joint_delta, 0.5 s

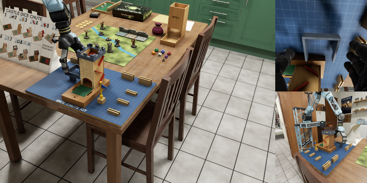R joints 5 47 5 102 -32 36 31, 727 -76 93, -1 -24 -97, 100 -9 2, 128, tips 0 -77 176, 30 75 178, 0 74 178, -30 74 178. Torso joints 541. Base. Camera -424 -832 855, 78 27 -57, 35 -93 5

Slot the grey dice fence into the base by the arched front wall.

R503522500496482483516501t500500500i500500500m500500500r500500500 T499 B500500500
